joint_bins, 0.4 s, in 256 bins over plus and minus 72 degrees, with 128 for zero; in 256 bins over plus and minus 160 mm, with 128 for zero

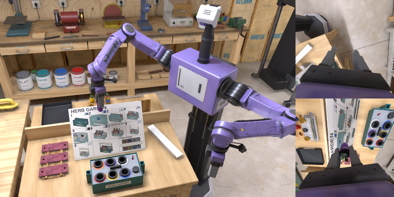R joints 135 38 38 89 -28 -90 69, 549 -273 331, -1 -1 -100, 23 97 -1, 30. L joints 141 81 46 114 -43 -115 10, 431 386 313, 0 0 -100, 85 53 0, 54. Torso joints 841. Base. Camera 1116 675 1152, -57 -58 -59, -74 68 4

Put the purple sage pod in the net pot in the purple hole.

113 99 124 111 137 145 167 76 128 128 128 128 128 128 128 148 128 128 128 128
